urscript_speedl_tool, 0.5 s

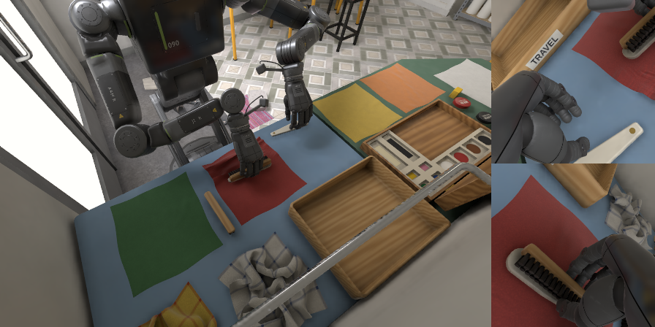R 0 634 428, -12 99 -7, 53 0 -85, 22, tips 16 28 125, 21 65 125, 4 64 125, -12 63 121, -27 62 109. L 144 592 589, 0 100 0, -29 0 96, 26, tips 15 -26 124, 21 -67 125, 4 -68 125, -13 -68 121, -27 -70 110. Base. Camera 663, -2 82 57, 100 2 0

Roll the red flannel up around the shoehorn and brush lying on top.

speedl(in_tool([0.000, 0.000, 0.000, 0.00, 0.00, 0.00]), a=5) # right
rq_move(179) # right
set_thumb([-0.001, -0.027, 0.005]) # right
set_index([0.000, 0.017, 0.003]) # right
set_middle([0.000, 0.014, 0.003]) # right
set_ring([0.001, 0.010, 0.000]) # right
set_little([0.000, 0.008, 0.000]) # right
speedl(in_tool([0.000, 0.000, 0.000, 0.00, 0.00, 0.00]), a=5) # left
rq_move(186) # left
set_thumb([0.000, 0.000, 0.000]) # left
set_index([0.000, 0.000, 0.000]) # left
set_middle([0.000, 0.000, 0.000]) # left
set_ring([0.000, 0.000, 0.000]) # left
set_little([0.000, 0.000, 0.000]) # left
set_base([0.000, 0.000, 0.000])
